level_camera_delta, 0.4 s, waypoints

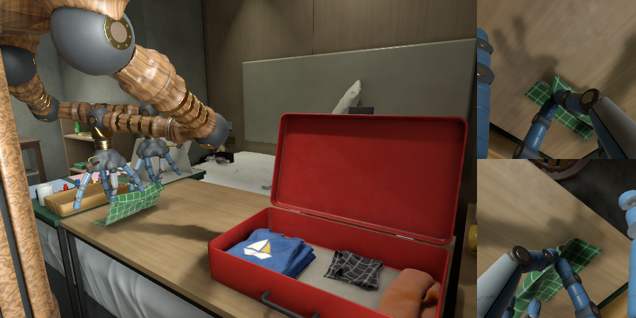R -480 369 1049, 0 100 1, -67 -1 74, 0, tips 0 -9 177, 116 0 177, 0 10 177, -116 0 177. L -362 367 1233, 1 100 0, 77 -1 -64, 0, tips 0 9 179, 123 0 175, 0 -10 179, -116 0 177. Base. Camera 502, -1 23 97, 100 4 0

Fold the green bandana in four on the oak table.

R540469488500496500500t500512493i500500500m500482489r499500499 L543470485502497502501t500484490i506500496m500523485r500500500 B500500500
